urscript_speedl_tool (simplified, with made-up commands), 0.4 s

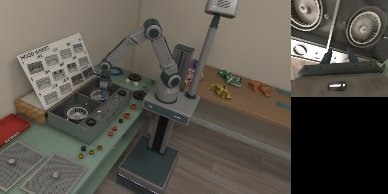R -143 847 1217, 0 100 0, 2 0 100, 48. Base. Camera 1834, 9 56 83, 99 -16 0

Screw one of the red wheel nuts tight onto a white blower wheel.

speedl(in_tool([-0.109, -0.262, -0.001, -0.01, 0.01, -0.28]), a=5)
rq_move(143)
set_base([0.000, 0.000, 0.000])
